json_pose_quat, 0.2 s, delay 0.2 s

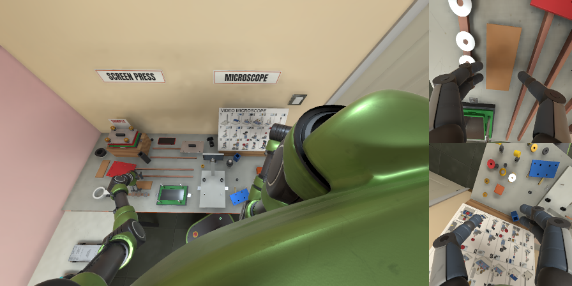R 253 -497 330, 0 0 -100, -3 100 0, 66, tips 0 -42 145, 12 41 147, -12 41 147. L 580 275 43, -1 0 -100, 87 -49 0, 60, tips 0 39 146, 12 -37 147, -12 -37 147. Base. Camera 93 -34 1021, 46 -26 -85, -49 -87 0
{"right": {"position": [0.253, -0.497, 0.330], "rotation": [0.001, -0.017, 1.000, 0.001], "gripper": 0.066, "thumb": [0.000, -0.042, 0.145], "index": [0.012, 0.041, 0.147], "middle": [-0.012, 0.041, 0.147]}, "left": {"position": [0.580, 0.275, 0.043], "rotation": [0.000, -0.863, -0.504, 0.003], "gripper": 0.060, "thumb": [0.000, 0.039, 0.146], "index": [0.012, -0.037, 0.147], "middle": [-0.012, -0.037, 0.147]}, "base": [0.000, 0.000, 0.000]}

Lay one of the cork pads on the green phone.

{"right": {"position": [0.254, -0.497, 0.330], "thumb": [0.000, -0.043, 0.145]}, "left": {"position": [0.580, 0.276, 0.039], "rotation": [0.000, -0.863, -0.504, 0.001], "index": [0.012, -0.038, 0.147], "middle": [-0.012, -0.038, 0.147]}}
